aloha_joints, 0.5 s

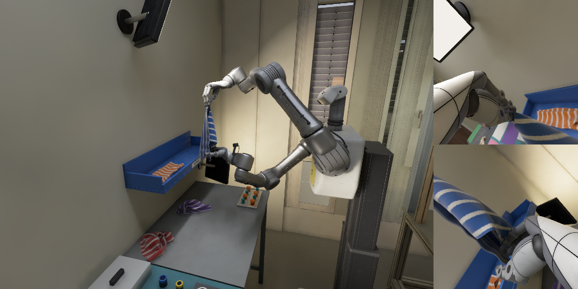R joints 44 -1 -48 96 -56 -100 150, 665 17 430, 98 19 -5, 19 -98 0, 27, tips 15 29 134, 24 72 135, 7 73 135, -11 73 131. L joints 141 22 -109 76 93 -103 103, 668 -3 689, 21 37 -90, -68 -61 -41, 0, tips 18 -46 135, 28 -54 136, 7 -52 136, -11 -52 132. Torso joints 853. Base. Camera 216 1178 831, 31 -91 -28, -95 -32 -1
[2.467, 0.388, -1.901, 1.318, 1.615, -1.792, 1.798, 0.00, 0.018, -0.046, 0.135, 0.028, -0.054, 0.136, 0.007, -0.052, 0.136, -0.011, -0.052, 0.132, 0.766, -0.025, -0.834, 1.676, -0.972, -1.738, 2.615, 0.26, 0.015, 0.029, 0.134, 0.024, 0.072, 0.135, 0.007, 0.073, 0.135, -0.011, 0.073, 0.131, 0.853, 0.000, 0.000, 0.000]

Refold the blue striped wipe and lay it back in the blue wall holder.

[2.467, 0.388, -1.900, 1.317, 1.616, -1.792, 1.798, 0.00, 0.020, -0.070, 0.125, 0.022, -0.040, 0.130, 0.006, -0.044, 0.132, -0.011, -0.051, 0.132, 0.776, -0.020, -0.839, 1.678, -0.960, -1.748, 2.616, 0.10, 0.017, 0.037, 0.134, 0.024, 0.062, 0.136, 0.007, 0.063, 0.135, -0.011, 0.063, 0.131, 0.853, 0.000, 0.000, 0.000]
